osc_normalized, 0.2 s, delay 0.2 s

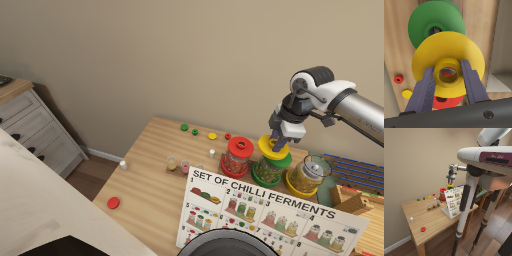R 668 -19 242, 1 1 -100, -92 -40 -1, 34. Base. Camera 239 41 670, 59 35 -73, 51 -86 0

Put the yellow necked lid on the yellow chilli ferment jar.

[0.109, -0.301, -0.074, 0.000, 0.000, 0.000, 0.99, 0.000, 0.000, 0.000]
